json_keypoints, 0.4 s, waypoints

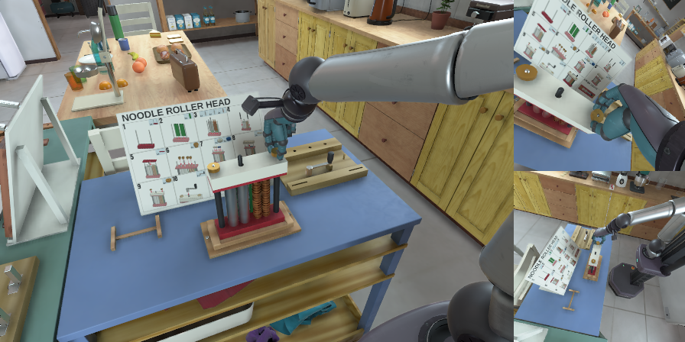R 532 127 242, -1 0 -100, 100 0 -1, 20, tips 15 29 124, 24 63 125, 7 65 125, -10 41 58, -21 40 53. Base. Camera -16 361 645, 75 -25 -61, -34 -94 -3
{"arm": {"points": [534.0, 127.2, 361.8, 512.4, 126.7, 242.1, 552.3, 126.6, 241.5], "thumb": [14.7, 29.2, 123.7], "index": [23.9, 63.5, 124.9], "middle": [6.6, 64.6, 125.0], "ring": [-9.8, 40.6, 57.8], "little": [-21.3, 40.4, 52.6]}, "base": [0.0, 0.0, 0.000]}

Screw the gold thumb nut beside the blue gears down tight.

{"arm": {"points": [534.3, 126.8, 361.6, 525.0, 135.2, 241.6, 541.2, 116.2, 241.6], "thumb": [16.8, 46.3, 118.0], "index": [22.4, 54.7, 122.1], "middle": [6.1, 55.0, 121.1], "ring": [-10.4, 41.1, 57.3], "little": [-21.2, 41.1, 51.7]}, "base": [0.0, 0.1, 0.000]}
